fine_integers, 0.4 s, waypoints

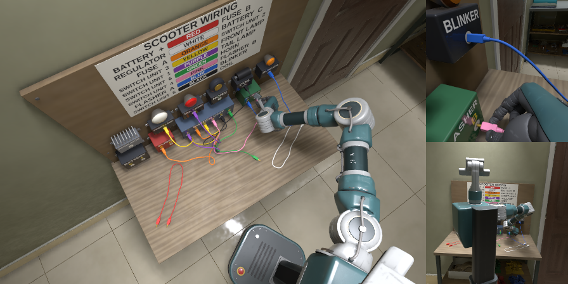R 465 -610 55, 57 -28 -78, -46 -89 -1, 1, tips 15 34 124, 18 55 126, 7 45 62, -10 43 56, -22 42 51. Base. Camera 365 10 1127, 17 -29 -94, -87 -49 0
46534,-61037,5460,27496,-6719,9837,100,1503,3412,12424,1850,5474,12552,660,4549,6238,-998,4300,5555,-2166,4154,5073,0,0,0

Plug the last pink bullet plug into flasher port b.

47769,-60964,5680,27133,-7566,9775,0,2065,6106,11231,2086,2932,11288,655,4458,6326,-1011,4329,5531,-2123,4153,5074,1,2,-1
